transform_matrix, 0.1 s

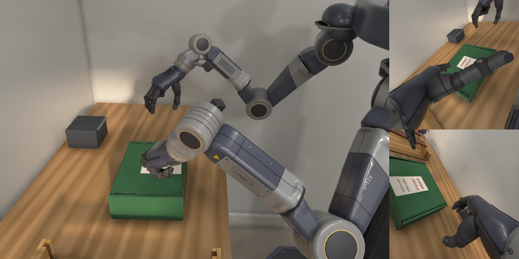R 601 -161 177, 14 0 -99, 82 57 11, 70, tips 15 4 124, 24 90 126, 6 90 125, -10 40 66, -21 39 59. L 525 176 163, -17 -24 -96, -86 51 2, 96, tips 123 -11 37, 30 -133 108, 4 -135 117, -9 -33 67, -19 -34 62. Base. Camera 458 761 608, 4 -87 -48, -100 -5 2
right matrix: -0.561 0.817 0.136 0.601 0.825 0.566 0.004 -0.161 -0.074 0.114 -0.991 0.177; gripper: 0.070; thumb: 0.015 0.004 0.124; index: 0.024 0.090 0.126; middle: 0.006 0.090 0.125; ring: -0.010 0.040 0.066; little: -0.021 0.039 0.059
left matrix: -0.488 -0.857 -0.166 0.525 -0.823 0.515 -0.242 0.176 0.292 0.019 -0.956 0.163; gripper: 0.096; thumb: 0.123 -0.011 0.037; index: 0.030 -0.133 0.108; middle: 0.004 -0.135 0.117; ring: -0.009 -0.033 0.067; little: -0.019 -0.034 0.062
base: 0.000 0.000 0.000

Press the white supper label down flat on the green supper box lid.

right matrix: -0.561 0.817 0.135 0.601 0.825 0.566 0.004 -0.161 -0.073 0.114 -0.991 0.176; index: 0.024 0.089 0.126
left matrix: -0.555 -0.809 -0.195 0.535 -0.790 0.586 -0.182 0.129 0.261 0.053 -0.964 0.149; thumb: 0.124 -0.011 0.037; index: 0.030 -0.135 0.106; middle: 0.004 -0.134 0.117; little: -0.019 -0.033 0.062
